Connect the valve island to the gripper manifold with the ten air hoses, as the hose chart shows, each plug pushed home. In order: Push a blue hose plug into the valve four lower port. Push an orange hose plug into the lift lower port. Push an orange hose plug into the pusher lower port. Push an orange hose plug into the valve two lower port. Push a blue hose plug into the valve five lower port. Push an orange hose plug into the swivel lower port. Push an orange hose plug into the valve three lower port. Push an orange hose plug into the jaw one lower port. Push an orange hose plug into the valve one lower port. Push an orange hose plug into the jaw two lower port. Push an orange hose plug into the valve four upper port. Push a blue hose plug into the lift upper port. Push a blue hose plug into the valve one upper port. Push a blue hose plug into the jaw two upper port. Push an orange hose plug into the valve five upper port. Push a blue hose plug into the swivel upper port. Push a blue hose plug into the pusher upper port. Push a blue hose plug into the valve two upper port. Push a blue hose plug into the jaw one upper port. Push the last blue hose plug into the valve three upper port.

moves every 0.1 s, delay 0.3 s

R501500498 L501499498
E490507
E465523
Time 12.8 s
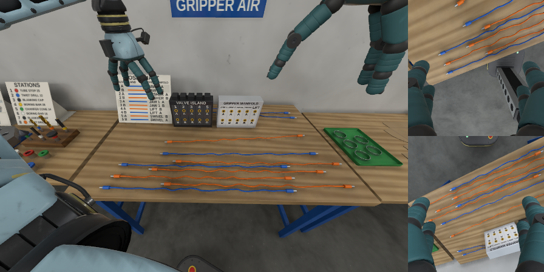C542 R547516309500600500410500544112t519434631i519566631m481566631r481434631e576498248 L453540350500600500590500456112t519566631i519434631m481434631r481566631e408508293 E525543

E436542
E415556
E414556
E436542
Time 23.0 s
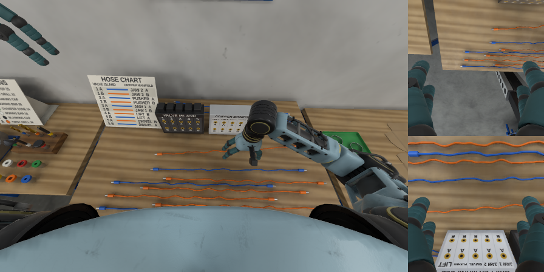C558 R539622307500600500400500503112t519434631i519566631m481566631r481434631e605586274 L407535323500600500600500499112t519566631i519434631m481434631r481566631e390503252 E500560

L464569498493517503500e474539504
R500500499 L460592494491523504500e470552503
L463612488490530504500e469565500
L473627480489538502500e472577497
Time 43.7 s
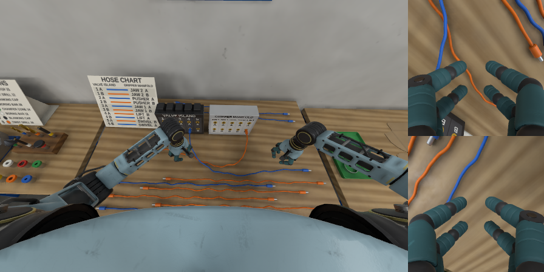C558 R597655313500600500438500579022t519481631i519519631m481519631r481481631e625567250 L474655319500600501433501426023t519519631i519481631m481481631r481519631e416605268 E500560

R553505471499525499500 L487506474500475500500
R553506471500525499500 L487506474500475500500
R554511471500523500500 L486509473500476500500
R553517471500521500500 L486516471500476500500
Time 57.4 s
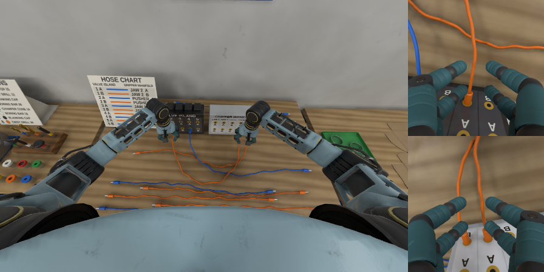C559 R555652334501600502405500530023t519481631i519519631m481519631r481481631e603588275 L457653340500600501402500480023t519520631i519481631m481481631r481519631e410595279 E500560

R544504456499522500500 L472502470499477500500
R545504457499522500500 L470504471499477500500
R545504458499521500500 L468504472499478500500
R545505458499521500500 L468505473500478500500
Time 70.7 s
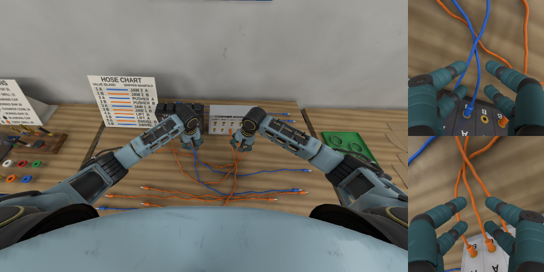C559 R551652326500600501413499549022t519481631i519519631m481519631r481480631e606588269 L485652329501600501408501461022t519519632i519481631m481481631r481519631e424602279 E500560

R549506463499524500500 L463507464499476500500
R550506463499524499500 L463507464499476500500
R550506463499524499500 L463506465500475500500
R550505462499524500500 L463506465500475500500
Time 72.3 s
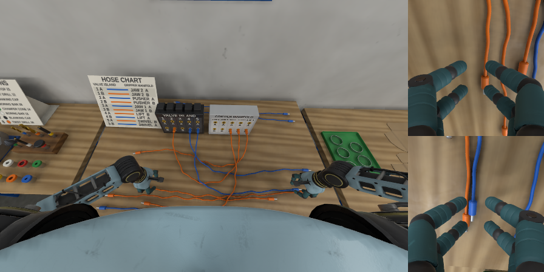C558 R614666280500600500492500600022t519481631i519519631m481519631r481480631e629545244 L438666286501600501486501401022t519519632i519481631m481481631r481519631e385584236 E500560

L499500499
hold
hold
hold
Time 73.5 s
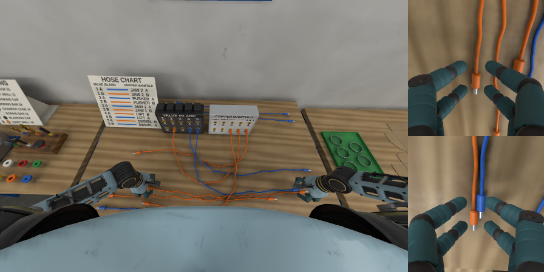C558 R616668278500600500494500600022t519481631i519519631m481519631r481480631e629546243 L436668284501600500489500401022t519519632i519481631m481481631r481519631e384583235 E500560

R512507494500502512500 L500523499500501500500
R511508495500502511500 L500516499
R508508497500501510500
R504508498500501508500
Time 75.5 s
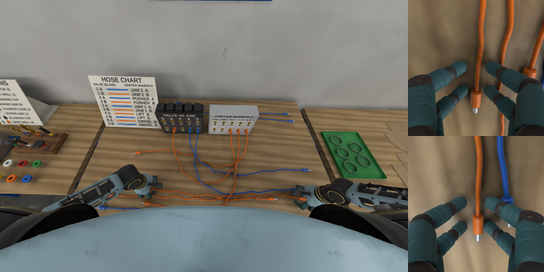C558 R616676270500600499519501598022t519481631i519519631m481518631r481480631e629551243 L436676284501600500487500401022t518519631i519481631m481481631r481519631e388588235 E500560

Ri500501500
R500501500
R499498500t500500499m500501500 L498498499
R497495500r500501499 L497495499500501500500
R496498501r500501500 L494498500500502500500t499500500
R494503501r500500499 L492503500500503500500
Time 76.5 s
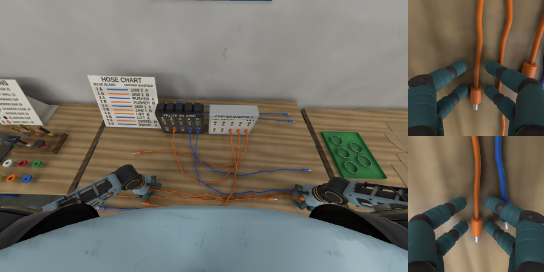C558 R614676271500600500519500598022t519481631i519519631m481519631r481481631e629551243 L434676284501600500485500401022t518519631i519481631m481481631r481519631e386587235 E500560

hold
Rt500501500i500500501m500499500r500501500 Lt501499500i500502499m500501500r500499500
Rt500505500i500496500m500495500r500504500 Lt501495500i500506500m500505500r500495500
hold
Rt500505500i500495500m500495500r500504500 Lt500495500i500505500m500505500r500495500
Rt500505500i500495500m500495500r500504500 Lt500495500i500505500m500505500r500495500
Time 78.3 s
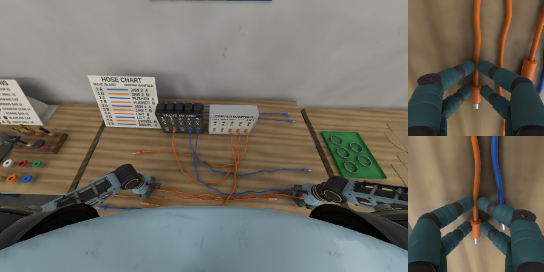C558 R613673273501600500517500599003t519490630i519509630m481512630r481488630e629549243 L434673285500600500483500401003t519510631i519491631m481487631r481513631e385586236 E500560

R460483550500484500500m500471483 L517481546500515500500m500517493
R460483550500483500500 L518481546500516500500t500490496
R458483548500482500500r500529484 L519482545500517500500
R455484545500481500500i500475485 L520483542501519500500
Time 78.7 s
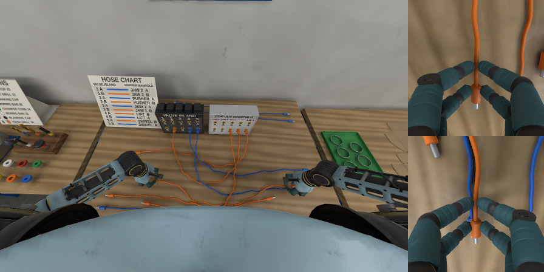C558 R602667287501600500501500600003t519490630i519509630m481512631r481488630e628555244 L439667298500600500469500405003t519510631i519491631m481488631r481513631e389591243 E500560

R451486541501480500500e483544522 L521485537501520500500t500491496r500484493
R448487538501478500500 L521487530501521500500i500514493m500516493
R445489533501477500500 L521489524501521500500r500485493
R443491528501476500500 L521492518501521500500i500513494r500485494
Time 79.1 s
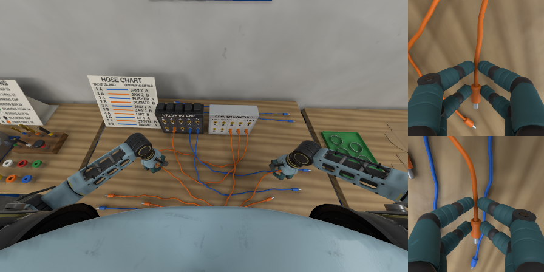C558 R590663301501600499483501598003t519490630i519509630m481512631r481488631e626566246 L445662311500600500453500412003t519509631i519491631m481487631r481513631e394596252 E500560

R441493522501476500500 L521495513500521500500
R441494518501475500500 L520496510500521500500
R440495514501475500500 L520496508500520500500
R440495512501475500500 L520496508501520500500
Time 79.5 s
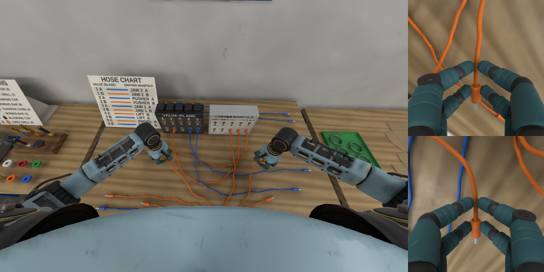C558 R570659313501600500454500589003t519490630i519509630m481512631r481488631e617582257 L453659319499600500431500428003t519509631i519491631m481487631r481513631e401599262 E500560

R441496511500475500500 L520497508501520500500
R441496511500475500500 L520497508501521499500
R441497512501475500500 L520497508500521499500
R442497512501475500500 L520497508500521500500
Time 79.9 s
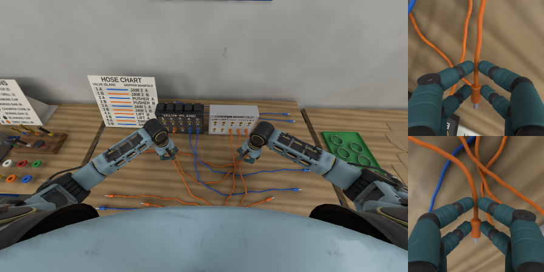C558 R550658318501600501431500572003t519490630i519509630m481512631r481488631e606591267 L460658322499600501416500446003t519509631i519491631m481487631r481513631e406599268 E500560

R443497512501475500500 L519498509500521500500
R444497513501475500500 L518499512501520500500m500515494
R452499517501475500500 L514502518501520500500
R462503523500475501500 L510507526501521500500
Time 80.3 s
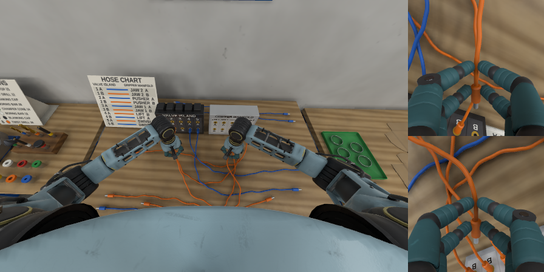C559 R531657323501600501413500550002t519490630i519509630m481512631r481488631e592596277 L466657325500600501405500468003t519509631i519491631m481487631r481513631e410599273 E500560

R477509532500475501500 L505511534500520500500
R490514540501476501500 L502514540500518500500
R499514543501481501500 L501512539501513500500t500492497
R503511540501487501500 L500508534501508500500
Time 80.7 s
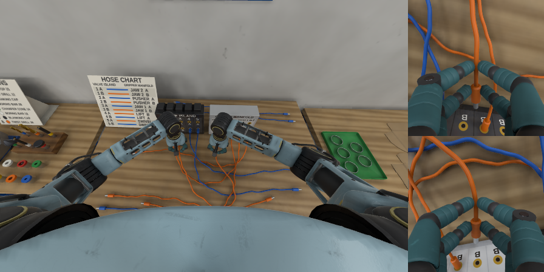C558 R518658330501600501403501523002t519490630i519509630m481512631r481488631e579595285 L470659333500600501400500491003t519509631i519491631m481487632r481513631e416598279 E500560

R503506530 L500504524
hold
Lr500486494
R501499501501500500500 Li500512494
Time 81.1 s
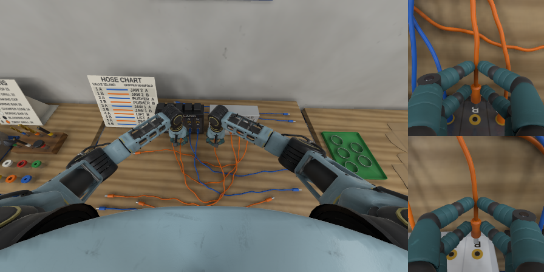C559 R517662343500600501400500505002t519490630i519509630m481512631r481488631e572592290 L470663344500600501400500503003t519509631i519491631m481487632r481513631e422596285 E500560

Lm500514494
hold
Li500512495
hold
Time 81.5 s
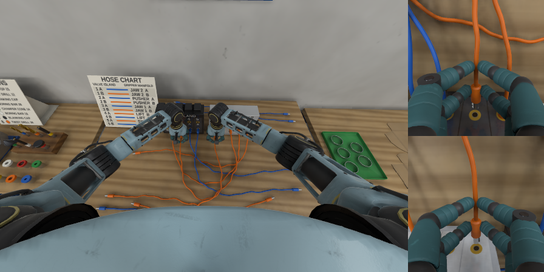C559 R517662345500600502400500504002t519490630i519509630m481512631r481488631e571592291 L470663346500600501400500503003t519509631i519490631m481487632r481513631e423596286 E500560

R501500499 L501499499
L501499499500501500500
hold
Lt500493497r500487495
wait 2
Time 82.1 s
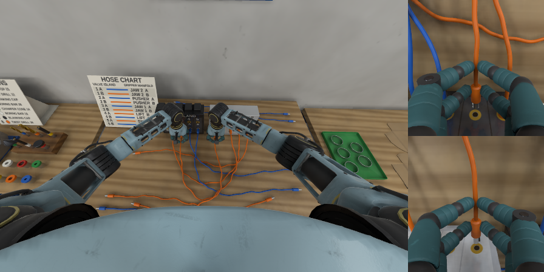C559 R518663345500600502400500504002t519490630i519509630m481512631r481488631e571592291 L471663346500600501400500503003t519509631i519490631m481487632r481513631e423596286 E500560

R500500503 L501499504
R500500508500499500500 L501499508
R500500510 L501499510
R501500509 L500499508
R500499507 L500499507
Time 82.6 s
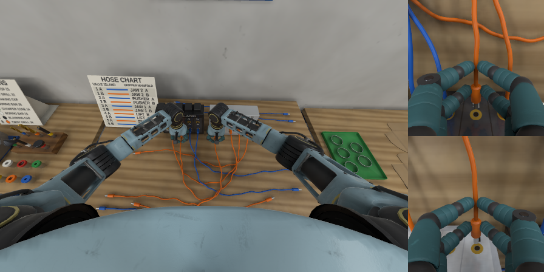C559 R518663346500600502400500504002t519490630i519509630m481512631r481488631e571592291 L471663346500600501400500504003t519509631i519490631m481487631r481513631e423595286 E500560

R501499506 L500499506
R500499505 L501499506
R501499505 L500499505
hold
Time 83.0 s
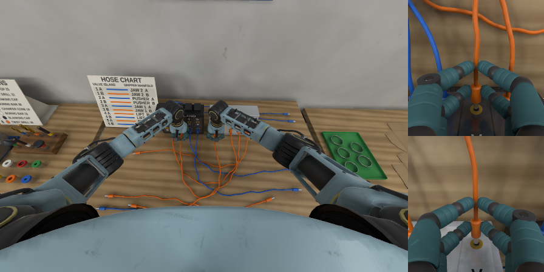C559 R518663349500600502400500504002t519490630i519509630m481512631r481488631e568590292 L471663349500600501400500504003t519509631i519490631m481487631r481513631e426594288 E500560

R501500503
hold
hold
hold
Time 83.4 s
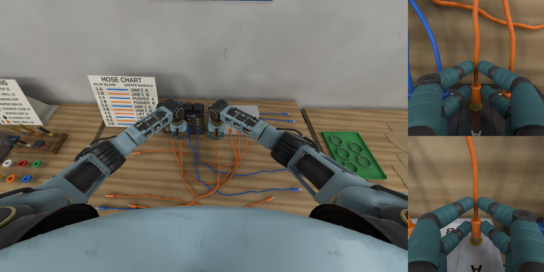C558 R518663351500600502400500503002t519490630i519509630m481512631r481488631e567590294 L471663352500600501400500504003t519509631i519490631m481487631r481513631e427594290 E500560

L501499501
hold
R501500501 L501499503500500500500
R501500504500501500500 L501499506498500500500
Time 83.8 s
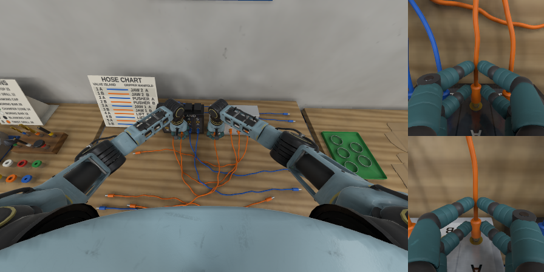C558 R518663351500600502400500503002t519490630i519509630m481512631r481488631e566590294 L471663352500600501400500504003t519509631i519490631m481487631r481513631e427594290 E500560

R501500509 L501499511
R501500514 L501499515
R501500516 L501499516
R502500516 L501499515
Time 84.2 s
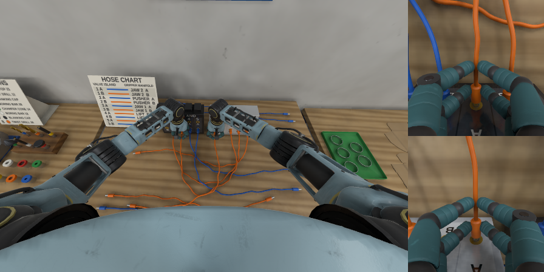C558 R518663352500600502400500504002t519490630i519509630m481512631r481488631e565589294 L471663353500600500400500504003t519509631i519490631m481487631r481513631e429593292 E500560

Ri500475485 L501501512500500500500m500513495
hold
R501501507 L500501505
R501501500 L500501498
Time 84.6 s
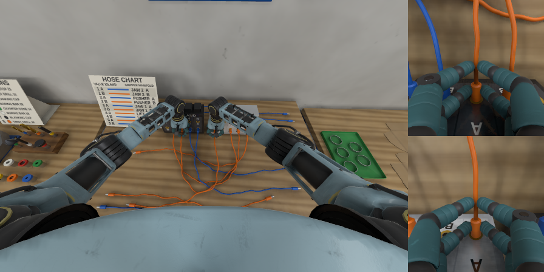C558 R518663356500600501400500504002t519490630i519509630m481512631r481488631e562588298 L471662357500600498400500504003t519509631i519490631m481488631r481513631e433591296 E500560

R501501498 L500501496
R501501498
Li500511495
L500500497m500512495
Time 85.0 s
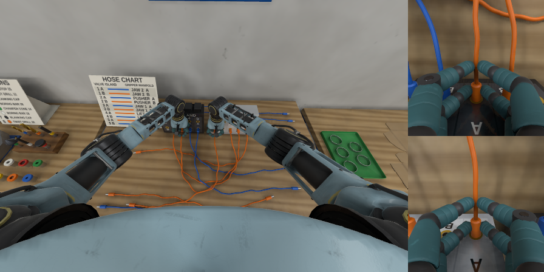C558 R518663355500600502400500504002t519490630i519509630m481512631r481488631e564589296 L471662356500600499400500504003t519509631i519490631m481488631r481513631e431592294 E500560

hold
hold
hold
Rt500517491r500528484 Lt499494497r500487495
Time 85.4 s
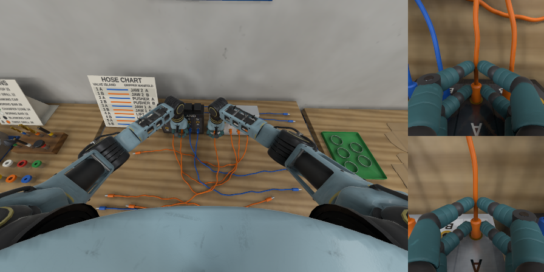C558 R518663353500600502400500504002t519490630i519509630m481512631r481488631e565589294 L471662355500600499400500504003t519509631i519490631m481488631r481513631e430592292 E500560

Rt500511495i500484491m500480490r500520490 Lt499498499i500505497m500507497r500492497
Rt500499499i500499498m500496497r500505497 Lt500505500i500497499m500499499r500500499
Rt500491501i500509501m500506500r500494500 Lt500509500i500491500m500494499r500505499
Rt500490502i500511502m500507501r500493501 L501500498t500510501i500490501m500493500r500506500
Rt500492501i500510502m500507501r500493501 Lt500506500i500493501m500494500r500506500
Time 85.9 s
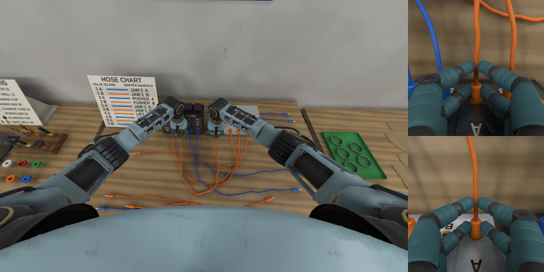C559 R518663353500600502400500504003t519490630i519509629m481513631r481487630e565589294 L471662354500600499400500504004t519510631i519490630m481487631r481514631e430592292 E500560

Rt500497500i500505501m500504500r500496500 Lm500497500r500503500
Ri500501500m500501500r500499500 Lr500501500
hold
hold
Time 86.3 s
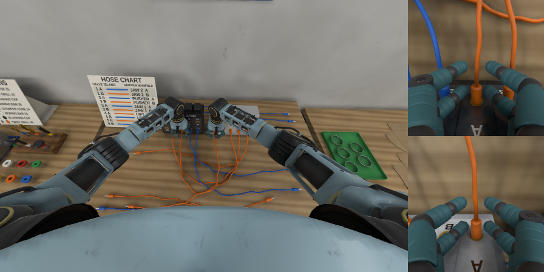C559 R518663353500600502400500504023t519481631i519519631m481520631r481480631e565589294 L471663354500600499400500504022t519519631i519481631m481480631r481520631e430593291 E500560

R501498498 L500497498
R501492496 L500491496
R500485491500501500500 L499483491500499500500
R500479483500504500500 L498478481500494500500
R502478474500508500500e524501496 L497478471500488500500
R503479465499513500500 L495481463500482500500
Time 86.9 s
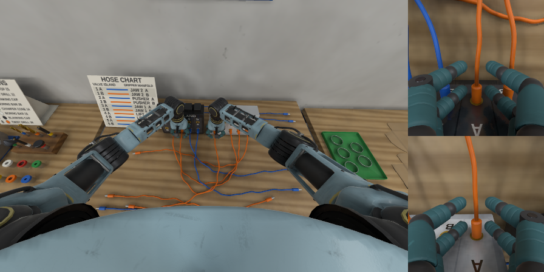C559 R518662352500600502400500504022t519481631i519519631m481519631r481480631e566589293 L471661353500600499400500504022t519519631i519481631m481480631r481520631e428593291 E500560

R505483457498517500500 L492485458500479500500
R510487453498520500500 L487489457500477500500
R516491453498521500500 L481493457500476500500
R523497454499521500500 L473497458500475500500
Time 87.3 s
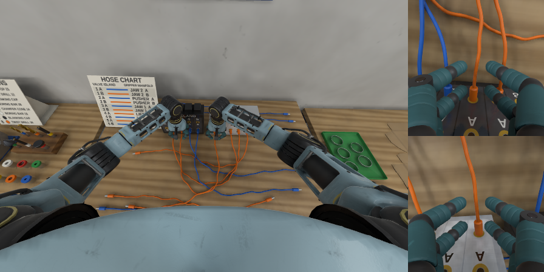C559 R518655344500600502401500514022t519481631i519519631m481519631r481481631e576590291 L470654344500600500400500490022t519519631i519481631m481480631r481520631e419595285 E500560

R528501455499520500500 L466501459499475500500
R531504456499520500500 L461504459499476500500
R533505456499520500500 L458505460499476500500
R534506457499520500500 L457505460499476500500
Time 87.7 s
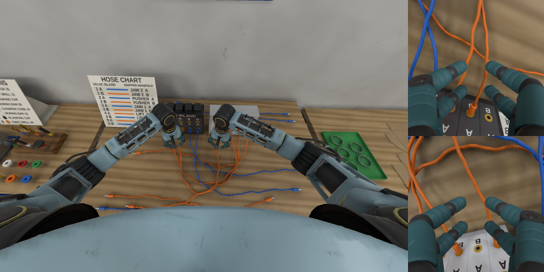C559 R522652331500600501406500534022t519481631i519519631m481519631r481481631e584593285 L465652333501600501406501467022t519519631i519481631m481480631r481520631e411597277 E500560

R534506457499519500500 L456505461499476501500
R535505458499519500500 L456505461499476501500
R535506458499519499500 L456506461500476501500e465469464
R535506458499519499500 L457506461500476500500
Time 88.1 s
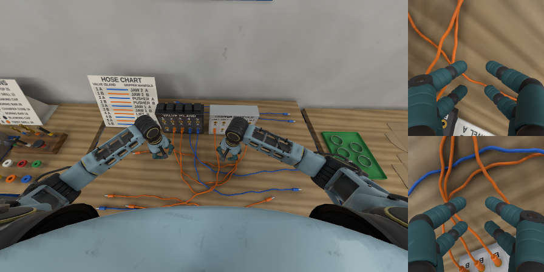C558 R534654315500600501418499557022t519481631i519519631m481519631r481481631e599594271 L449654318501600500420501440022t519520631i519481631m481480631r481520631e396594260 E500560

R534505458499519500500 L456505462500476500500
R535505458499519500500 L456505462499477500500
R535505459499519500500 L455505462499477500500
R535506459499519499500 L456505462499476500500
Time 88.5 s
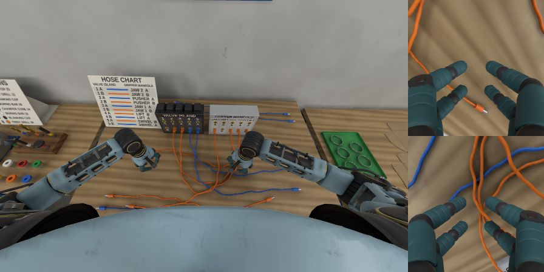C558 R545656302500600501432500573023t519481631i519519631m481519631r481481631e610590259 L434656306500600501440501420022t519520631i519481631m481480631r481520631e384583248 E500560

R535506459500519499500 L456505463500476500500
R535509459500518500500 L456506463500477500500
R534512460500517500500 L455509463500479500500
R533516462499515500500 L456515463499481500500
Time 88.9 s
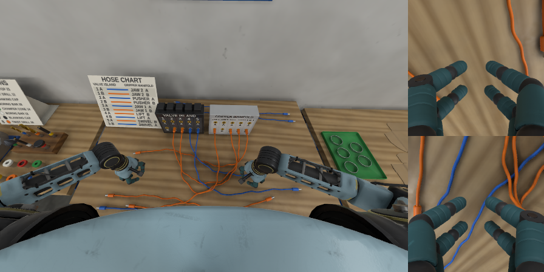C558 R556658289500600500450500586023t519481631i519519631m481519631r481481631e620580249 L419658294500600500464501407022t519520631i519481631m481480631r481520631e375561245 E500560

R530519465499512500500 L458519465499484500500
R525519471500508500500 L465520470499488500500
R519516478500505500500 L473518476500492500500
R511510486500503500500 L484512485
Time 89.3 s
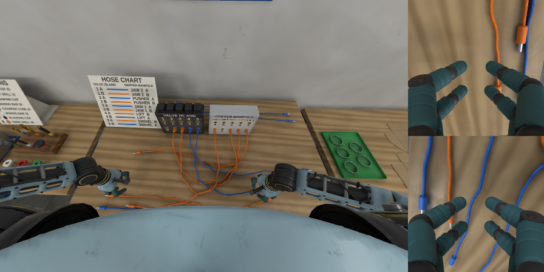C558 R567662276500600500467500594023t519481631i519519631m481519631r481481631e625569243 L405662283500600500488500401022t519520631i519481631m481480631r481520631e374543252 E500560

hold
hold
hold
L500500499
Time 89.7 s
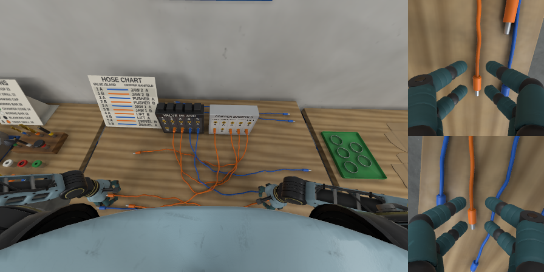C558 R573667269500600500473500596023t519481631i519519631m481519631r481481631e627565242 L397667276501600500496500400022t519520631i519481631m481480631r481520631e374543252 E500560

hold
R501506498500499500500 L499506500
R502516497500498500500 L499515501
R502523496 L499522501
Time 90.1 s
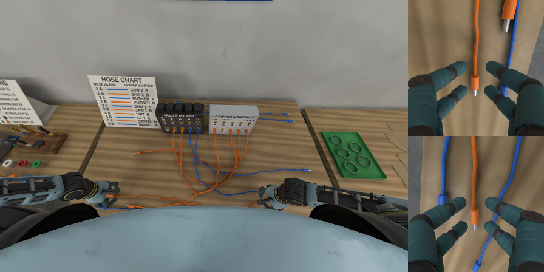C558 R573667269500600500473500596023t519481631i519519631m481519631r481481631e627565242 L396668275500600500497500400022t519520631i519481631m481480631r481520631e374543252 E500560

R501525497500498500500 L499524500
R501519497 L500519500
R500511498 L500511500
hold
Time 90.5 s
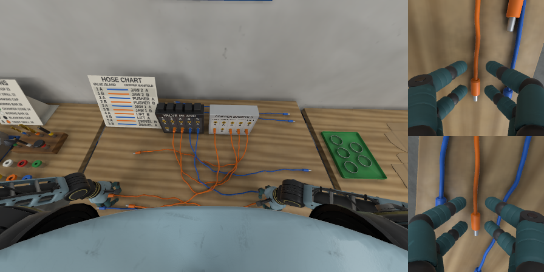C558 R574674268500600500471500596023t519481631i519519631m481519631r481481631e625570241 L395674276501600500497500400022t519520631i519481631m481480631r481520631e374551248 E500560

L500502499
Lr500499500
hold
Rt500504500i500496500m500495500r500505500 Lt500496500i500505500m500504500r500496500
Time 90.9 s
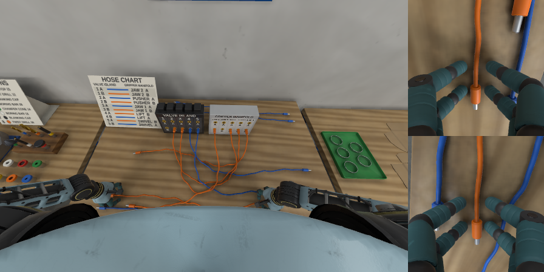C558 R573676268500600500471500596022t519481631i519519631m481519631r481481631e624571241 L395676276500600500497500400022t519520631i519481631m481480631r481520631e374554246 E500560

hold
Rt500504500i500496500 Lt500496500m500504500
Rt500504500i500496500m500495500r500505500 Lt500496500i500505500m500504500r500496500
Rt500504500i500496500m500495500r500505500 Lt500496500i500505500m500504500r500496500
Rt500504500i500496500m500495500 Lt500496500i500505500m500504500r500495500
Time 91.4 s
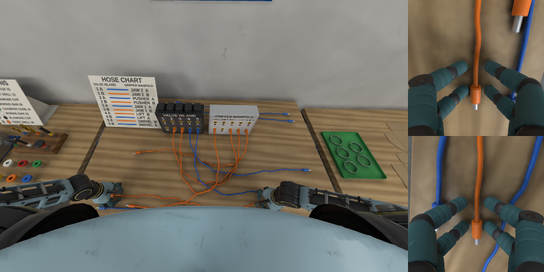C558 R573676268500600500471500596017t519484631i519516631m481517631r481484631e625571241 L395676276500600500497500400017t519516631i519483631m481483631r481518631e374554246 E500560

Rt500504500i500496500m500499500r500499500 Lt500496500i500505500m500504500
Rt500504498i500493497m500490496r500509496 Lm500499500r500495500
Rt500512494i500481490m500477489r500522489 Lt500497499i500506498m500506498r500493498
R501502499t500520489i500470481m500465480r500534480 Lt500490495i500516492m500518492r500482492
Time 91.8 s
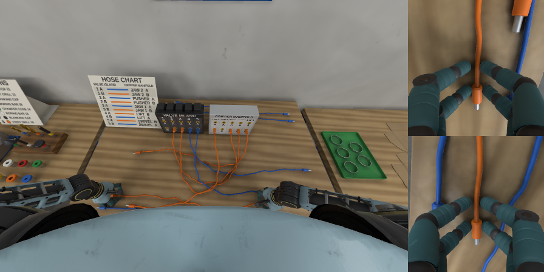C558 R573676268501600500471500596008t519488631i519512631m481515632r481487631e625571241 L395676276500600500497500400008t519512631i519487631m481487631r481516631e374554246 E500560

Rm500466480r500533480 Lt500485493i500524487m500526487r500475488
Rt500520489i500470481m500466479r500534479 Lt500485493r500475488
R501500500 L500500500t500484492i500525486m500526486r500474487
R500493502t500521488i500470480 L502492504500501500500
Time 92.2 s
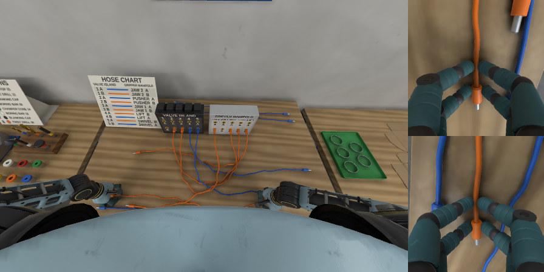C558 R573676268501600500471500596003t519490630i519509629m481513630r481489630e624572241 L395676276500600500497500400003t519509630i519490631m481488631r481514631e374554246 E500560

R498485507500499500500r500534478 L505484511500503500500
R494481520500496500500 L511479525500507500500m500525486
R489481533500492500500 L517479539500511500500i500524486
R486483544500490500500 L522480549500514500500
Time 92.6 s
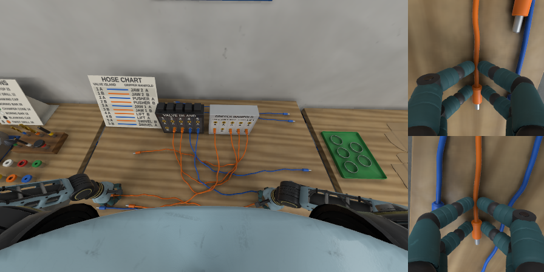C558 R573674269501600500470500596002t519490630i519509629m481513630r481489630e625570241 L396674277500600500496500400003t519509630i519491630m481489630r481514630e374552247 E500560

R483483549500489500500 L524480554500516500500r500475487
R483484550500489500500t500520489i500470481r500533479 L526481555500518500500
R481483550500488500500 L527482554500519500500
R480484549500487500500e484522526 L530483551500520500500
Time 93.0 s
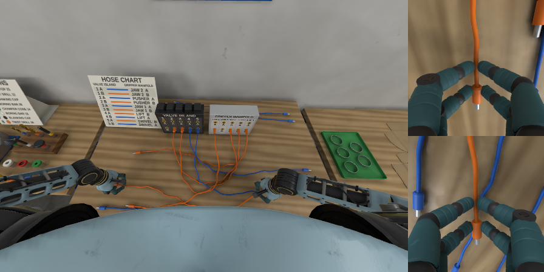C558 R569668281501600500461500592002t519490630i519509629m481513630r481489630e623574245 L402667292500600500482500402003t519509630i519491630m481489630r481514630e374558245 E500560

R477484548501485500500 L532484547501522500500
R475486546501483500500i500471481 L534486540501523500500
R471487542501481500500 L534489533501524500500
R469489536501480500500 L533491525501524500500
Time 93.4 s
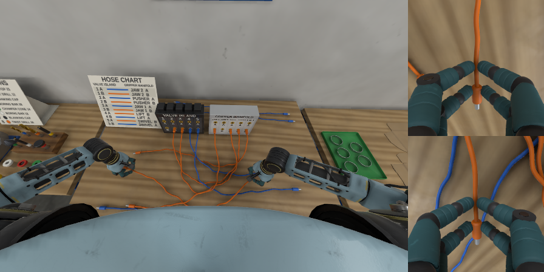C558 R563663298501600500448501586002t519490630i519509629m481513630r481489630e618582253 L412662309500600500460500408002t519509630i519491630m481489630r481514630e380575247 E500560

R468490531501479500500 L533493519501525500500
R467492525501479500500 L533495514501525500500
R467494520501479500500 L532496511501524500500
R467495517501479500500 L532497511501524500500
